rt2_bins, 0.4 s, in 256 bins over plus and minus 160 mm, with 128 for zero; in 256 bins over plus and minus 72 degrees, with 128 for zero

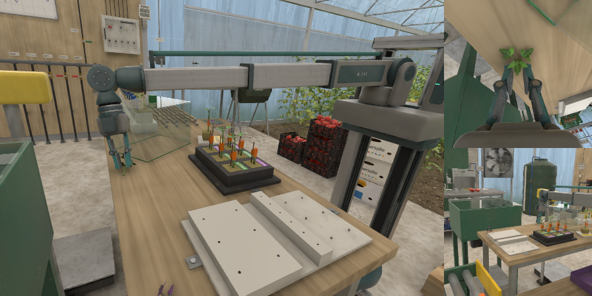R 1051 -103 889, -11 29 -95, -93 32 20, 16. Camera 1099 542 1174, -46 -81 -35, -88 47 7

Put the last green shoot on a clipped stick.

0 128 128 126 128 128 127 212
